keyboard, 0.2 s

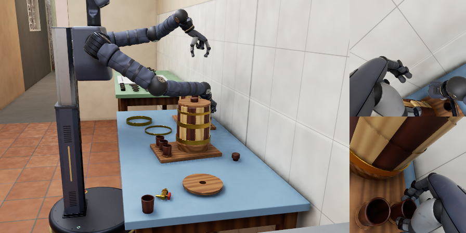R 196 498 1737, 9 100 0, 31 -3 95, 29, tips 16 22 124, 23 64 125, 6 68 125, -10 43 56, -22 42 51. L 137 134 1711, 0 100 -1, -97 -1 -23, 56, tips 15 -11 124, 24 -82 125, 6 -82 125, -10 -40 66, -21 -39 60. Base. Camera 559, 0 27 96, 100 -2 0

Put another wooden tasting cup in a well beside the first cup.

R> f4 x15
